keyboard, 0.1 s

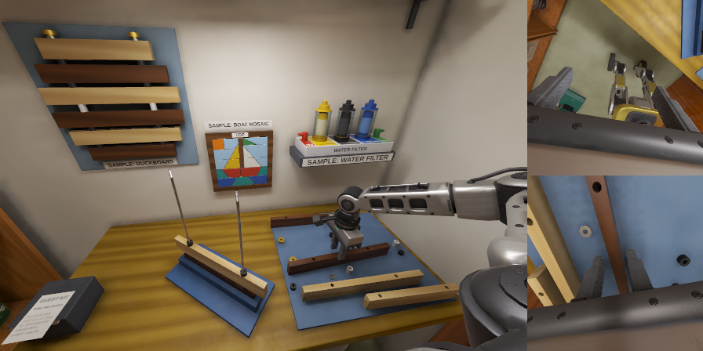R 245 507 408, 1 100 0, -21 0 98, 31. L -340 134 38, 0 100 0, 85 0 53, 110. Base. Head -32 29. Camera 579, 0 48 88, 100 0 0

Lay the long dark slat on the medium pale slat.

R> f11 s1
